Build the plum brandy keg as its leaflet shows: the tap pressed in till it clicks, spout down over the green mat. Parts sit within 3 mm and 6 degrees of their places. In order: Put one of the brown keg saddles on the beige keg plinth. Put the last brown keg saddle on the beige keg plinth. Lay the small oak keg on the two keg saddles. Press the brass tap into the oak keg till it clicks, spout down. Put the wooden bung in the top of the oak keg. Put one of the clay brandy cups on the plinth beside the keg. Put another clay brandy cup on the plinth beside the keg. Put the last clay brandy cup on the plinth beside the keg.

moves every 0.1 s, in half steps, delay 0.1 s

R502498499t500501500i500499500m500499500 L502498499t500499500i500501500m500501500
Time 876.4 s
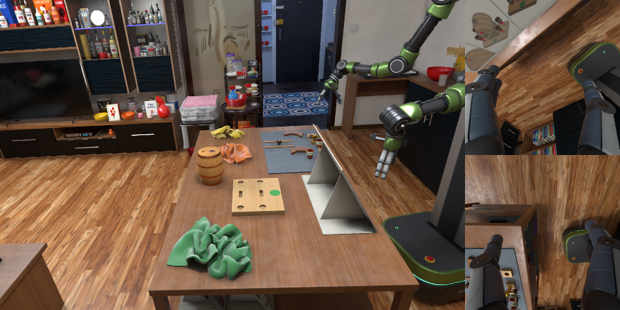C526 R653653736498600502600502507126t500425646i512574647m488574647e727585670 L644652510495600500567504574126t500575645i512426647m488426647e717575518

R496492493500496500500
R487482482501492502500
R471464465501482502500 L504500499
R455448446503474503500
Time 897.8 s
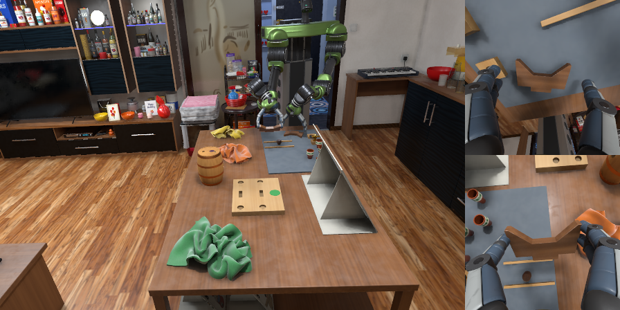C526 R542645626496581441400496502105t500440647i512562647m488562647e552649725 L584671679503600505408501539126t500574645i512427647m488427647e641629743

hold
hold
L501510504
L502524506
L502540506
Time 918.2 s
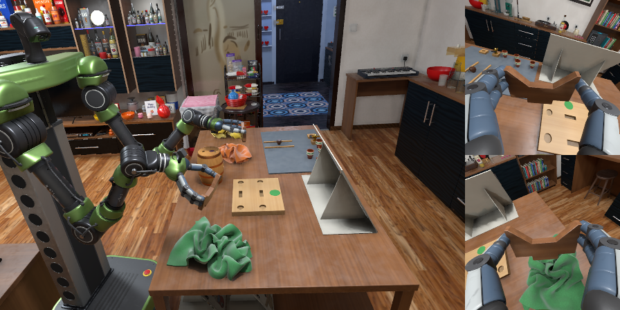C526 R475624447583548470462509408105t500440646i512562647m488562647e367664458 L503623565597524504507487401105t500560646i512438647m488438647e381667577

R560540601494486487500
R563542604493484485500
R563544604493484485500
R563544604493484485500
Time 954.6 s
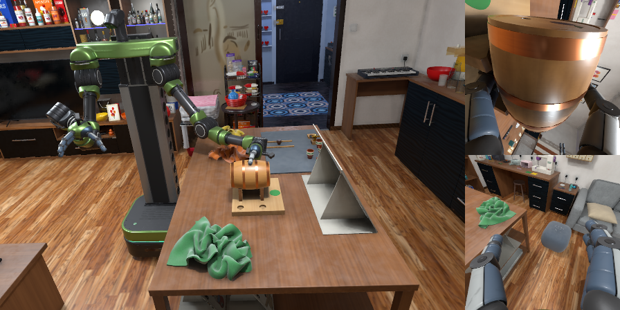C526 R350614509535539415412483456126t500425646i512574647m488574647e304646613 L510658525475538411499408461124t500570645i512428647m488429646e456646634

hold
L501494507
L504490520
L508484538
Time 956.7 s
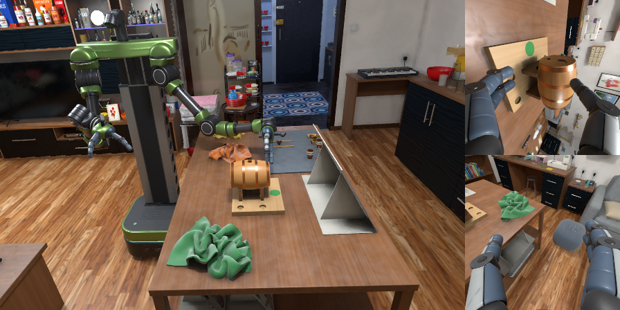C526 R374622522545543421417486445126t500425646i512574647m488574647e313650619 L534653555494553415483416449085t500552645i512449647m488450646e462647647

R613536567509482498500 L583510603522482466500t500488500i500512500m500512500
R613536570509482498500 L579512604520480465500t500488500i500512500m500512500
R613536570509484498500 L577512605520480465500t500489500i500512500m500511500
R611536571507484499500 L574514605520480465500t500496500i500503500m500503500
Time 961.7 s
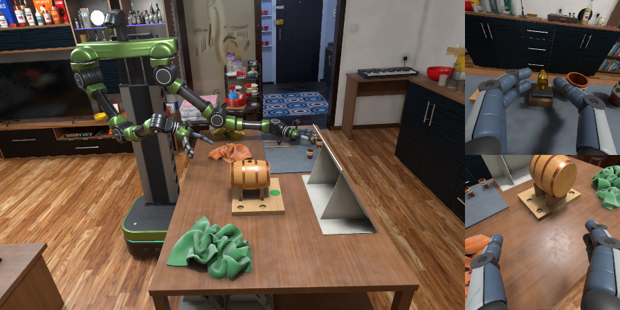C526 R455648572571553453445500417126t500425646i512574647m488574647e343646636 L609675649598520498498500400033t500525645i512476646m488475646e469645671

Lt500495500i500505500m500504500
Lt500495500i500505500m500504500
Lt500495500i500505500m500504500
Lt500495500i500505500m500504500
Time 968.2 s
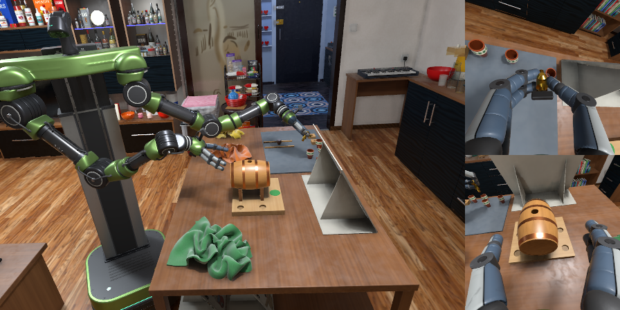C526 R484635519589545493493499400126t500425646i512574647m488574647e355646520 L584647595569570481496478403008t500513645i512488646m488487646e464632602

B507497504
hold
hold
hold
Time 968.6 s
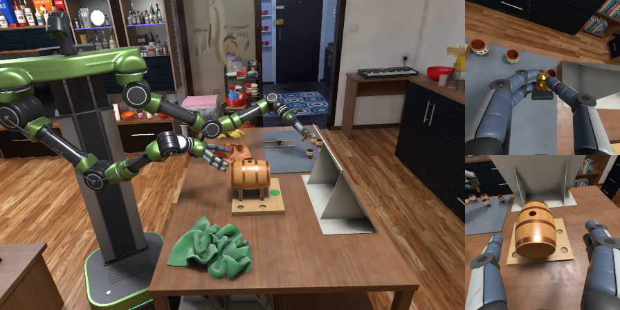C526 R485635518589545495495499400126t500425646i512574647m488574647e356646516 L584648596570570482498478403008t500513645i512488646m488487646e464632600

hold
R489512506503496503500 L487498485501502504500
R483528514504494505500 L476496468502502512500
R493554529503496510500 L458496444504506520500
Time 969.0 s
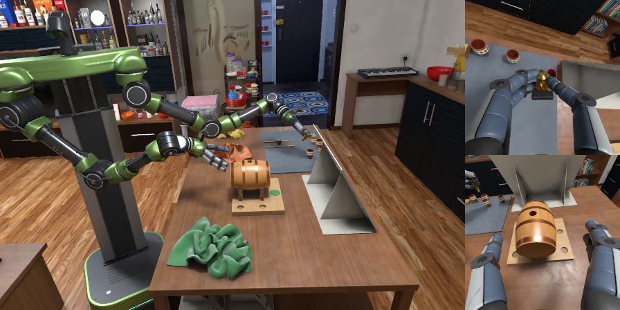C526 R485636518589545495495499400126t500425646i512574647m488574647e356646516 L584648595569570482497478402008t500513645i512488646m488487646e464632600

R513568534502498514500 L444494424506506526500
R530564530500500513500 L432496406507508533500
R534546516501502510500 L426498398508508538500
R526526507 L423498392508510538500
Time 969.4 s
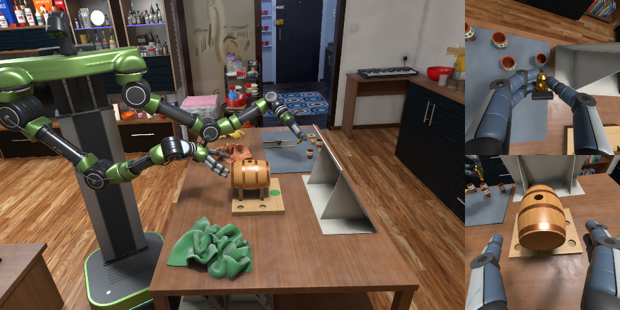C526 R486646523586551498497500400126t500425646i512574647m488574647e357646518 L575648584558579482497481402008t500513645i512488646m488487646e463635594

R516510500 L423498389509510539500
R506504501 L427498387509510539500
L432500384509508542500
L440502384509508542500
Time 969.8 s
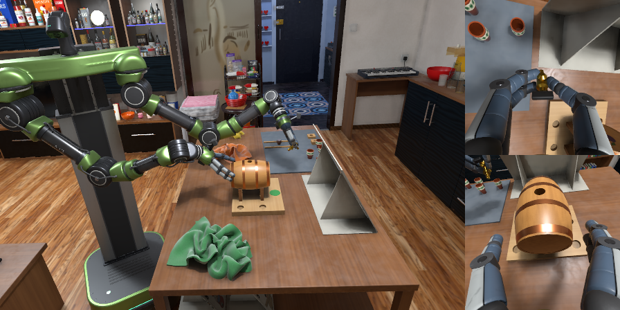C526 R490650523585553497496500400126t500425646i512574647m488574647e359644518 L562648565538591484496485401008t500513645i512488646m488487646e463636585

L448506382509508545500
L454508382509508545500
L457512382509508545500
L458518387510508544500
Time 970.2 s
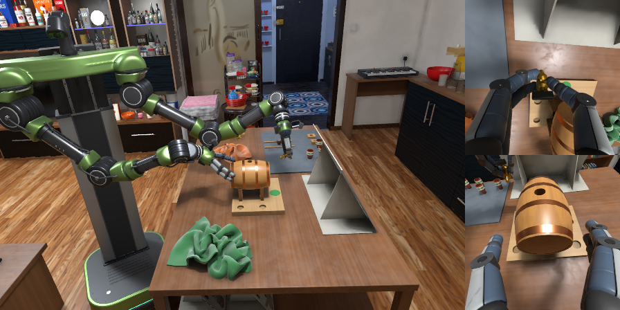C526 R490650524585553497496500400126t500425646i512574647m488574647e359644518 L553650545513598488494489401008t500513645i512488646m488487646e467631574

L457524395510508544500
L458540412509508539500
L461554434507506533500
L470560460505504522500
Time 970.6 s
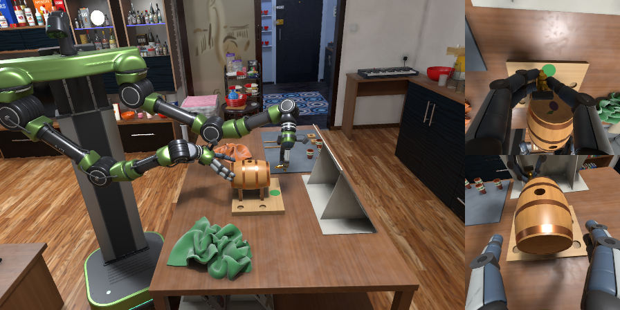C526 R490650523585553497496500400126t500425646i512574647m488574647e359644518 L546654526487599495492493401008t500513645i512488646m488487645e471621563

L479552481t500478489m500521489
L489532493501500504500
hold
L496502501
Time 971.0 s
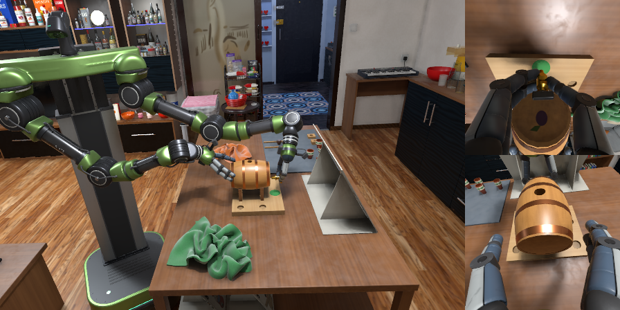C526 R490650524585553497496500400126t500425646i512574647m488574647e359644518 L542664521477597497491495401008t500513645i512488646m488487645e472619560

L496498501
hold
R498498501
R506504501499500498500
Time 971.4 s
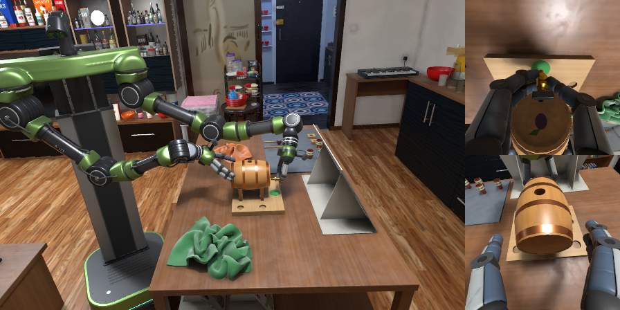C526 R490650523585553497496500400126t500425646i512574647m488574647e359644518 L542665521476597497491495401008t500513645i512488646m488487645e472619560

R518512500
R528520500
R534524500
R536524499
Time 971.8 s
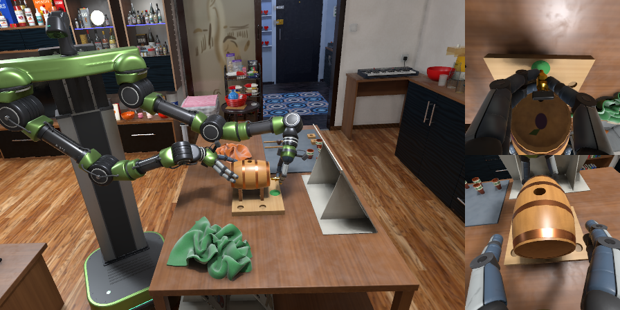C526 R494653523585553497496500400126t500425646i512574647m488574647e361642518 L542665521476597497491495401008t500513645i512488646m488487645e472619560

R536524499
R534520500497500500500
R528518500
R518510500
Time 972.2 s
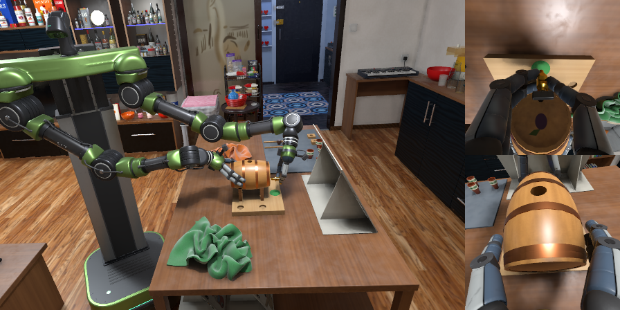C526 R501657523585553497496499400126t500425646i512574647m488574647e366636518 L542665521476597497491495401008t500513645i512488646m488487645e472619560

hold
hold
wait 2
Ri500491500
Rt500506502i500495502m500494502
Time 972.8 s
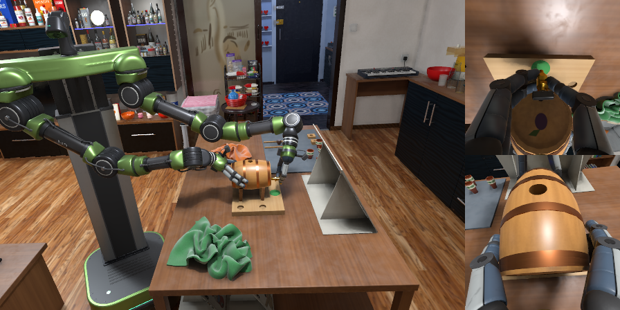C526 R503658523585553496496499400126t500425646i512574647m488575646e368633518 L542665521476597497491495401008t500513645i512488646m488487645e472619560

hold
Rt500506502i500499501m500494502
hold
hold
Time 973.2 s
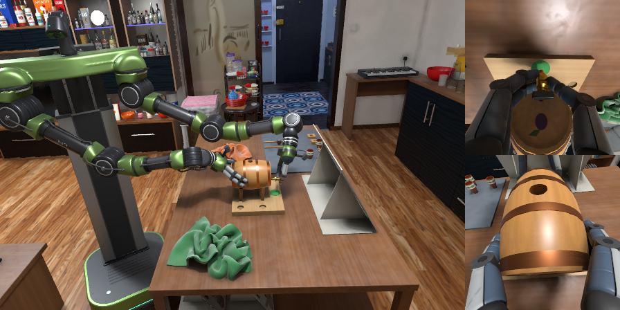C526 R503658523585553496496499400124t500429647i512569648m488571647e368633518 L542665521476597497491495401008t500513645i512488646m488487645e472619560

hold
hold
R496500501
R493500501
R491500502
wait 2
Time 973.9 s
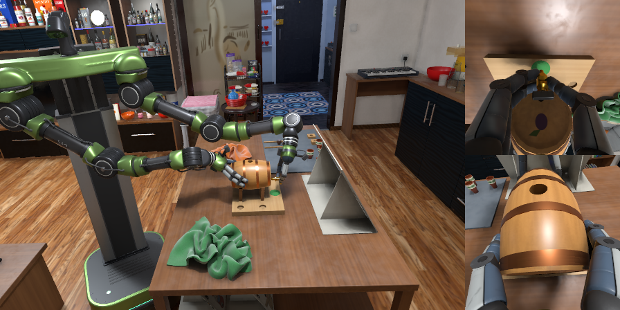C526 R502658523585553496496499400124t500429647i512569648m488571647e368633518 L542665521476597497491495401008t500513645i512488646m488487645e472619560

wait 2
R496500501
hold
R496500501502500499500
Rt500502501i500498501
hold
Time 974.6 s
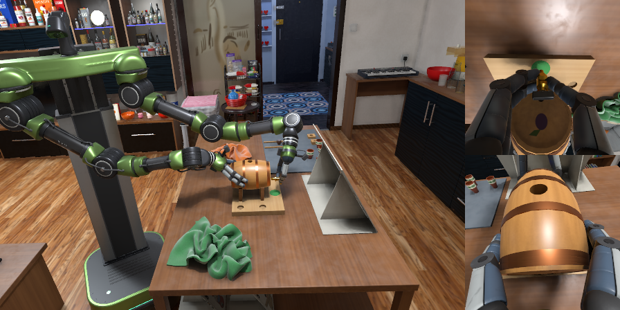C526 R502658523585553497497499400123t500429647i512569648m488571647e368633518 L542665521476597497491495401008t500513645i512488646m488487645e472619560

hold
L498496501499502498500
L500496500495502497500
L498494501492504494500
L494496502
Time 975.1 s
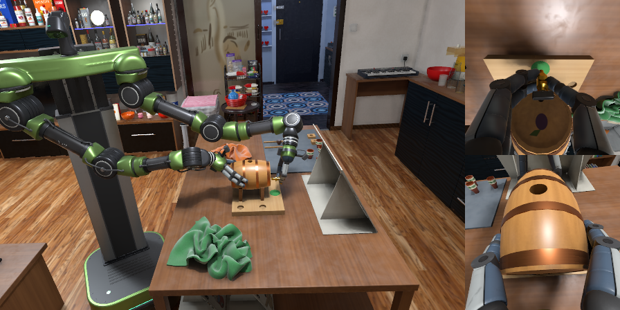C526 R502658523585553497497499400124t500429647i512569648m488571647e368634518 L542664521477597496490494401008t500513645i512488646m488487645e472619560

L491496502
L487496500
R496500501 L486496502t500477489i500524487
L483498501
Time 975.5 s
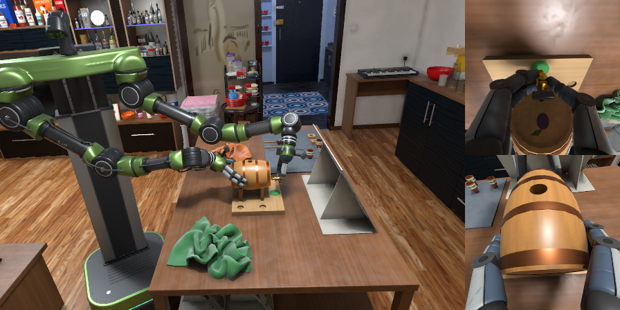C526 R502658523585553497497499400124t500429647i512569648m488571647e368634518 L541664521479598494489492401008t500513645i512488646m488487645e471622561

L484496503
L483498501
Ri500497501m500499500 L483496501
L483498501
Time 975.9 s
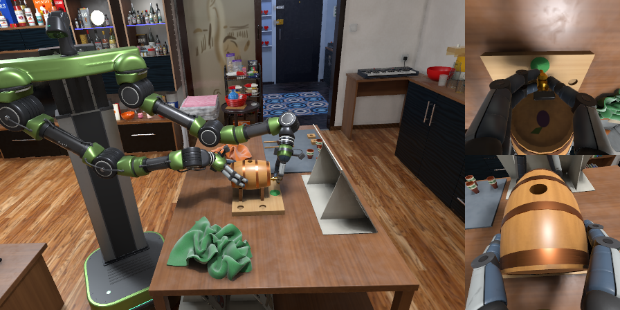C526 R502658523585553497497499400124t500429647i512569648m488571648e367634518 L539664521479598494489492401008t500513645i512488646m488488645e469625561

L483498501
L483498501
Rt500503501i500496501m500498501 L486496502
Rt500504501i500495501m500497501 L486496502
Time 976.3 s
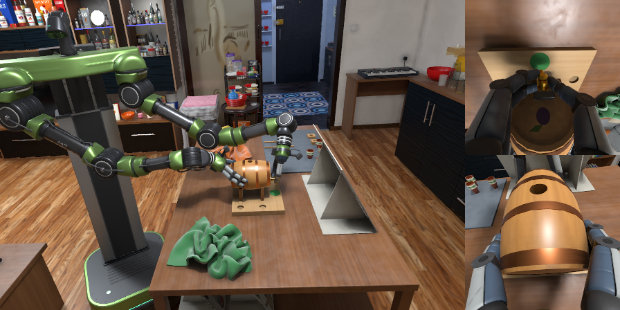C526 R502658523585553497497499400123t500429647i512568648m488571647e367634518 L536664521479598494489492401008t500513645i512488646m488488645e467628561

Rt500505501i500494501m500496501 L486498502
Rt500506502i500493502m500495502
Rt500507502i500492502m500495502 L490496501498500501500
Rt500508502i500490503m500495502 L493496501
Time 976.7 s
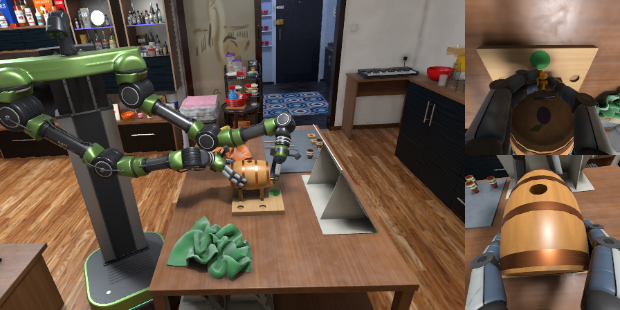C526 R501658523585553497496499400121t500430647i512568648m488569648e367634518 L535665521479598494489492401008t500513645i512488646m488488645e466630561

Rt500509502m500494502
Rt500510502i500489503m500493502
Rt500510503i500488503m500492502 L494496499
Rt500511503i500487503m500492502 L497496500
R498500501 L500496500
R497500503t500513503i500485503m500492502 L502496499
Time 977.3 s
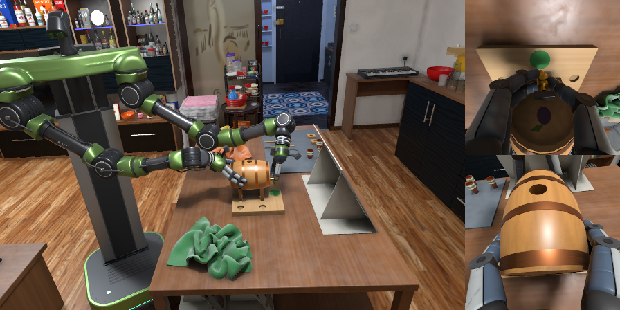C526 R501658523585553496496499400119t500432647i512567648m488567648e367634518 L535665521479598494489491401008t500513645i512488646m488488645e466630561

Rt500514503i500484503m500491502 L503494500
R496500501t500515503i500483503
Rt500515503i500482503m500489502
Rt500516504i500481504m500488503 L498496501
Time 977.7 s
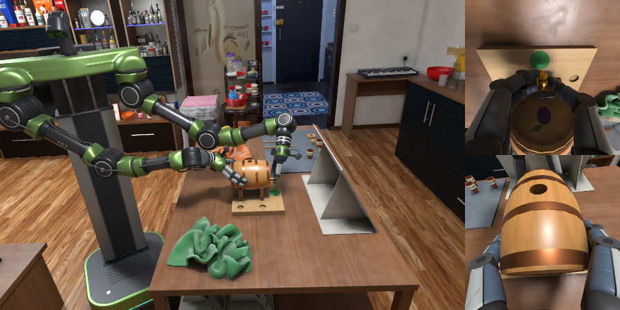C526 R502658523585552496496499400117t500433647i512567648m488567648e367634518 L536664521478597494489491401008t500513645i512488646m488488645e467629561

Rt500517504i500480504
Rt500519504i500479504m500487503
R497498500500500500500
Rt500521504i500478504m500486504
Rt500522504i500477504m500485504
R496498501t500523504i500476504m500484504
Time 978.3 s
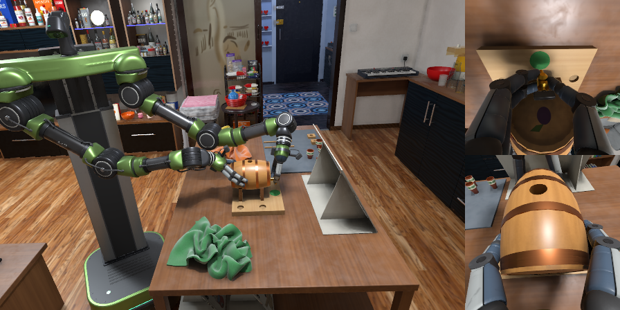C526 R502658523585553496496499400117t500433647i512567648m488567648e367634518 L536664521479597494489491401008t500513645i512488646m488488645e467629561

hold
Rt500525504i500474504m500483504
hold
Rt500527504i500472504m500481504
hold
R497498500t500514503i500486503m500490502 Lt500487495i500513495m500510496
Rt500499500i500500501m500501500 Lt500499500i500501500m500501500
Rt500498500i500502500m500502500 Lt500501500i500499500m500499500
Rt500498500m500502500 Lt500502500i500498500m500498500
Rt500500501m500501501 L497498500t500503499i500497499m500497499
Lt500508499i500491499m500491500
Rm500499501 Lt500515500i500484500m500484501
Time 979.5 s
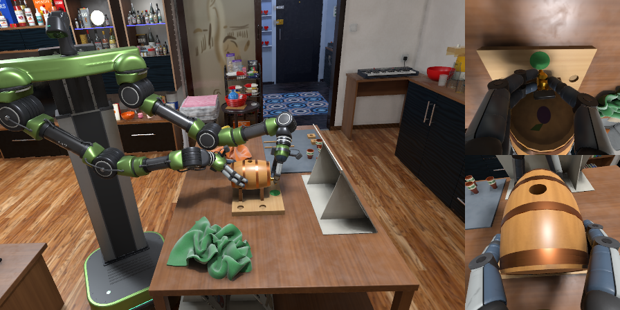C526 R502658523585553496496499400124t500429647i512569649m488571648e367634518 L536664521479597494489491401014t500517645i512485647m488485645e467629561

Rm500497501 Li500487500m500488501
Rt500503501 Lt500507500m500493501
Rm500497501 Li500497500
R488494502m500497501 L500488503t500501500
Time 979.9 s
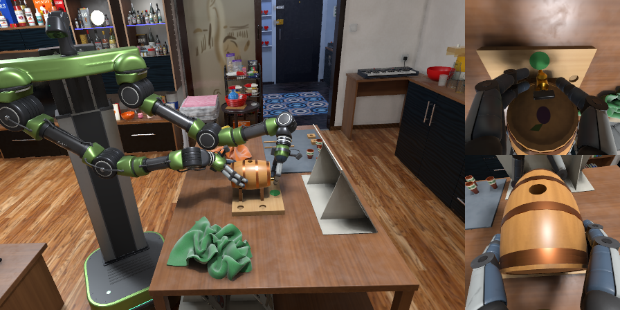C526 R502658523585553496496499400124t500428647i512569649m488571648e367634518 L536664521479597494489491401042t500530645i512471646m488472646e467628561

R471488503t500503501 L505472503m500499500
R450480505 L514448507
R433468504t500503501 L522428513500498497500
R420462501t500498500i500502500m500502500 L529420535503490495500
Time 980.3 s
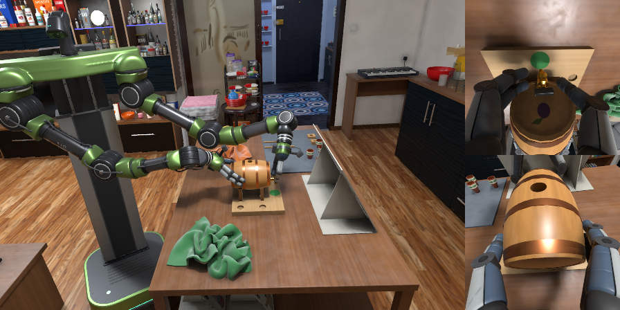C526 R498657523585553496496499400121t500431648i512569649m488569649e364638518 L537661522479597494489491401043t500531645i512470646m488471646e468626561

R410460495501504502500t500495499i500503499m500504499 L535428570505480491500
R398468481503510503500t500495498i500503498m500504498 L536448603507472489500
R389480457504516505500t500496498i500503498m500503498 L534472625507470489500
R387492436505520506500 L527492636508470488500
